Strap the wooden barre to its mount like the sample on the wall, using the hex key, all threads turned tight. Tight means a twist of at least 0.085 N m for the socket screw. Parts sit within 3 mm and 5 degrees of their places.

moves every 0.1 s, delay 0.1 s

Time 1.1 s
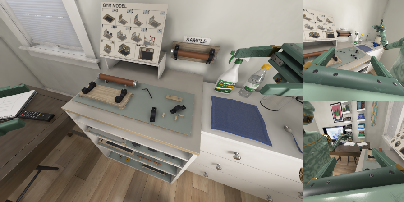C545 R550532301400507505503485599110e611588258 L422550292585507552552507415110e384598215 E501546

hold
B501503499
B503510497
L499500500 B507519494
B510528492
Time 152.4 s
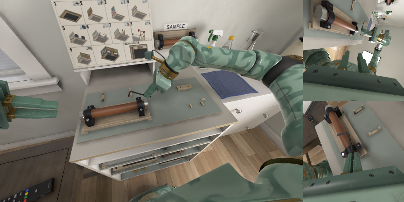C549 R493587330445584498510508599004e593549315 L435562290581552527549414518026e363546210 E480549

R527518530498516490500
R527518530498515490500
R527518530499515489500 L500500500
R524518527500515490500
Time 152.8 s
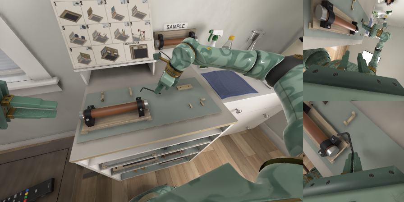C549 R504595344459591507534508594004e595548314 L435562290581552526549414518026e363546210 E480549

R518518520500514492500
R512517513500511494500
R507516506501509495500
R503514502501507496500
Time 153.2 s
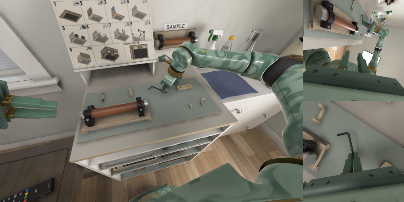C549 R513603353472595513554504584004e593549314 L435562290581552526549415518026e363546210 E480549

R501511500501505497500
R500507499501503499500
R500503499
hold
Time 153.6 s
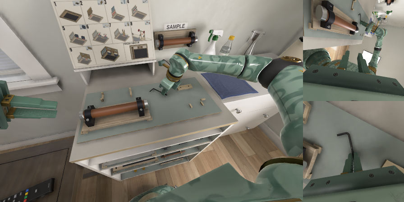C549 R513609354478596517561500579004e592550315 L435562290581552526549415518026e363546210 E480549

hold
R500499500500500499518
hold
hold
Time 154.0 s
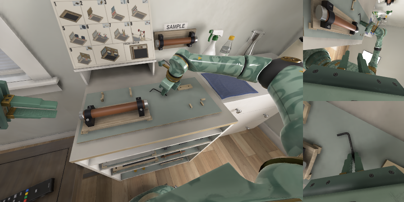C549 R513609354478596517561500579022e592550315 L435562290581552526549414518026e363546210 E480549

hold
R500498499
R501487498500500501500
R502475496500500501510e505486499
R506464489
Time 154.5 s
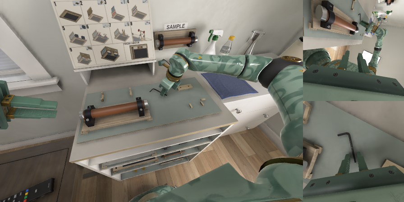C549 R513606354478596517561500579022e592549315 L435562290581552526549414518026e363546210 E480549

R510457481500500500515
R513457476
R514461476499500500506
R512467479
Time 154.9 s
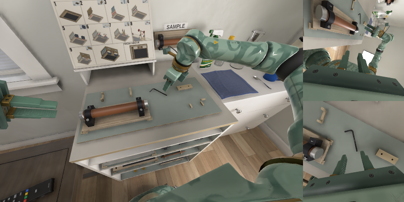C549 R517591348477596518561500579042e598541312 L435562290581552526549414518026e363546210 E480549

R509474483
R506481488
R504487492
R502494495
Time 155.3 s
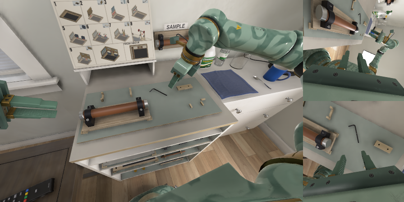C549 R522578339477596517561500579048e603537309 L435562290581552526549414518026e363546210 E480549

R501498498500500500503
hold
hold
hold
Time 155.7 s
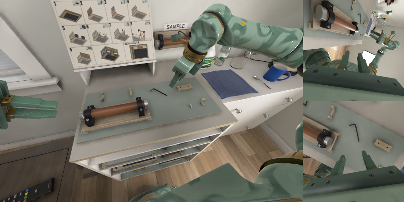C549 R522576338477596517561500579051e603536308 L435562290581552526549414518026e363546210 E480549

hold
hold
hold
hold
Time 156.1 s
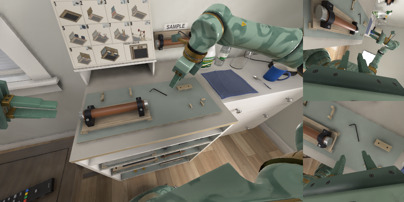C549 R522576338477596517561500579051e603536308 L435562290581552526549415518026e363546210 E480549

hold
hold
hold
hold
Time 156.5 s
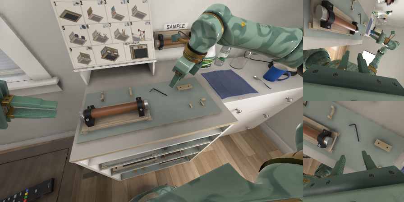C549 R522576338477596517561500579051e603536308 L435562290581552526549415518026e363546210 E480549

done
